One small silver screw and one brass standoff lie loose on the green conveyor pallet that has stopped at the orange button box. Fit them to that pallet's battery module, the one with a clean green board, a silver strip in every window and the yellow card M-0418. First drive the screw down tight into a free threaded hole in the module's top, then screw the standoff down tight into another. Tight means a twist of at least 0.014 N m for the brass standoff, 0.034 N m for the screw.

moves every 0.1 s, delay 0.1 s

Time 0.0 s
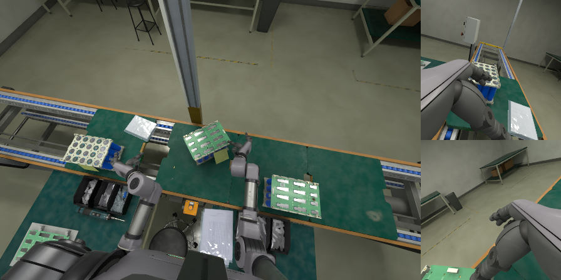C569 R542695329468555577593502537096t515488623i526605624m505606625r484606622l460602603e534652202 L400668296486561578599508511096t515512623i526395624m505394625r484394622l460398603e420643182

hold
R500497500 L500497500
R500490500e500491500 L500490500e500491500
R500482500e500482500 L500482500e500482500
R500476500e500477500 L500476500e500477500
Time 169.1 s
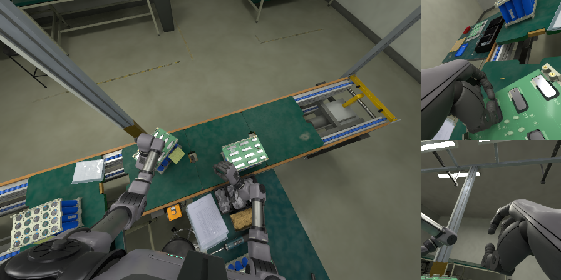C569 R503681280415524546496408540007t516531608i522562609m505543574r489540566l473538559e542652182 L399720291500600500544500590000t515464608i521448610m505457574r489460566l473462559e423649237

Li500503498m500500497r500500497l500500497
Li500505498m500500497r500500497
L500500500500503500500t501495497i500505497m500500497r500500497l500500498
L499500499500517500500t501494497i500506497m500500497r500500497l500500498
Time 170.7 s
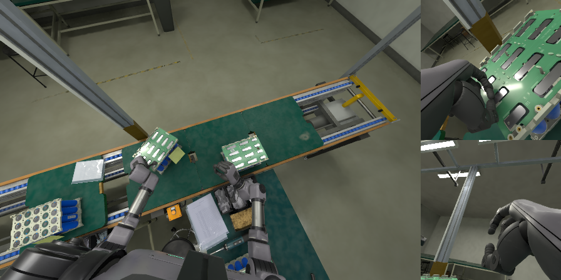C569 R503681280415524546496408540007t516531608i522562609m505543574r489540566l473538559e542652182 L398720292500600499562499421000t516463608i521448609m505456567r488458559l473461553e410646195

L499500502501551499500
L499500502501547499500
L499501502500546499500
L499501501500546500500
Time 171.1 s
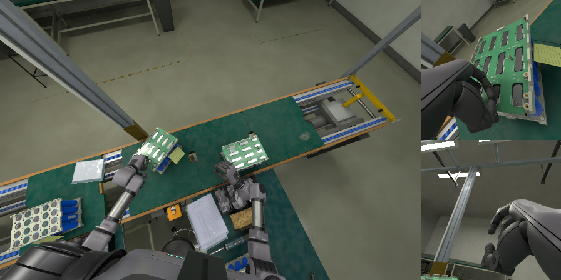C569 R503681280415524546496408540007t516531608i522562609m505543574r489540566l473538559e542652182 L398720292500600500495500400000t516463608i521448609m505456567r488458559l473461553e394638195

L500501501500545500500
L500501501500544499500
L501501501499548499500
L501500500499552499500
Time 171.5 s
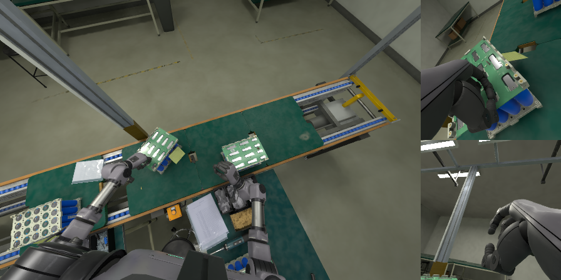C569 R503681280415524546496408540007t516531608i522562609m505543574r489540566l473538559e542652182 L399720293499600500437500422000t516463607i521447609m505456567r488458559l473461553e382631205

L502500500499557499500
L502500500499558499500t499496499i499505499l500500501
L502500499499559499500m500500499
L501500498499557499500t499497499i500504499
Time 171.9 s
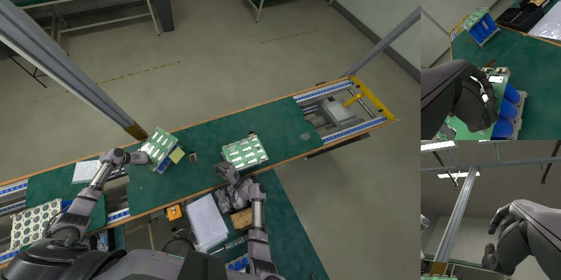C569 R503681280415524546496408540007t516531608i522562609m505543574r489540566l473538559e542652182 L399720293499600501401499488000t516462608i521447609m505456567r488458559l473461553e385634223

L501500498499557500500m500500501
L500500498499557500500
L500500498499555500500
L500500499499549501500
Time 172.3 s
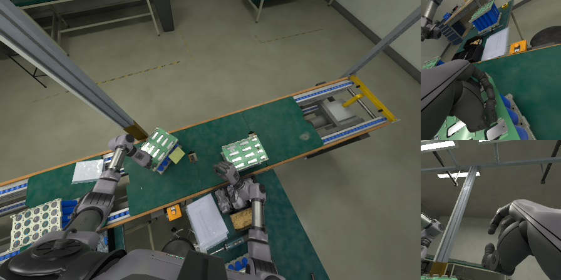C569 R503681280415524546496408540007t516531608i522562609m505543574r489540566l473538559e542652182 L400720292500600501422500563000t515462608i521448610m505456567r488458559l473461554e399640239

L500500499499535501500t501498499i500502499
L500500500499517501500t501500500i500501500
Lt500501500i500499500
Li500499500
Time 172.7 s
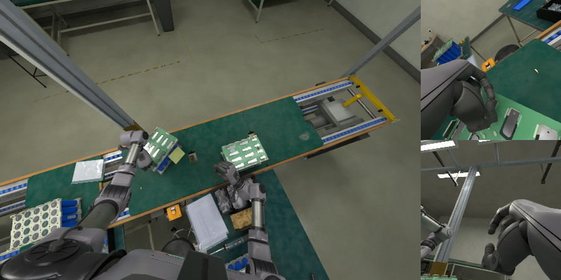C569 R503681280415524546496408540007t516531608i522562609m505543574r489540566l473538559e542652182 L400720292501600500462500592000t515462608i521448610m505456567r488458559l473461554e410643244

Lt499502500i500498500
Lt500502500i500498500
Lt500502500i500497500
Li500496500m500500502r500501502l500501502
Lm500501504r500501504l500501503
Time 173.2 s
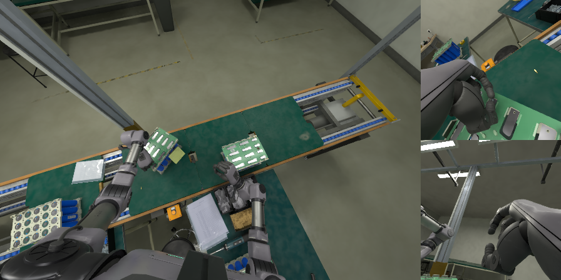C569 R503681280415524546496408540007t516531608i522562609m505543574r489540566l473538559e542652182 L400720292500600500462500592000t515464608i522445610m505456567r488458559l473461554e410643244

Lt501500500m500501505r500501505l500501504
L500500500500492500500m500500504r500501505
L500500500500477500500l500500502
L499500501500462500500m500500502
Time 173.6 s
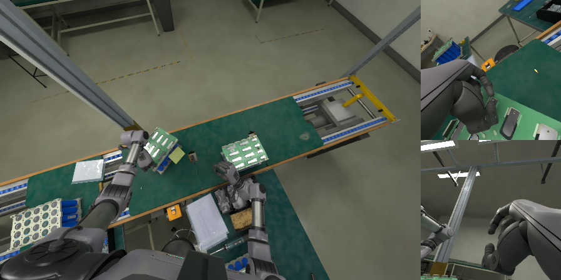C569 R503681280415524546496408540007t516531608i522562609m505543574r489540566l473538559e542652182 L400720292500600500458500591000t515465608i522442610m505457572r489460564l473462558e409643244

L499500502500450500500m500500501l500500501
L499500502500444499500
L498500501501442499500
L498500501501441499500
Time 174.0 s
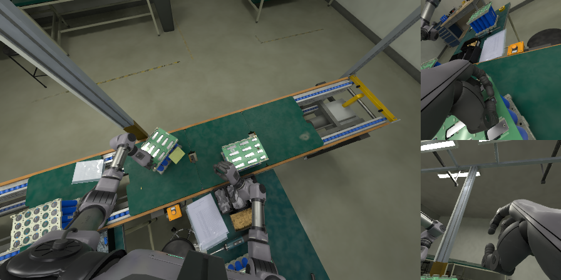C569 R503681280415524546496408540007t516531608i522562609m505543574r489540566l473538559e542652182 L400721292499600500413499549000t516465608i522442610m505457574r489460566l473462559e397639237

L498499501501443499500
L499499501501442499500
L498500500501442499500
L499501499501445499500
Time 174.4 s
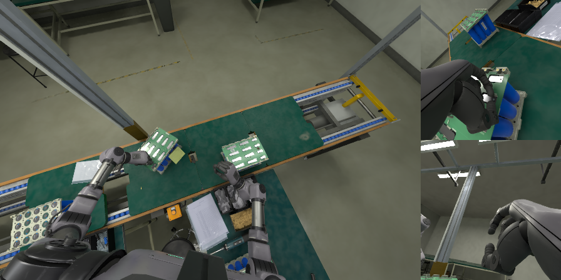C569 R503681280414524546496408540007t516531608i522562609m505543574r489540566l473538559e542652182 L399720293499600499405499469000t516465608i522442610m505457574r489460566l473462559e383632219

L499500500501450500500
L499500500502453500500
L499499500502455500500
L500499499502455500500
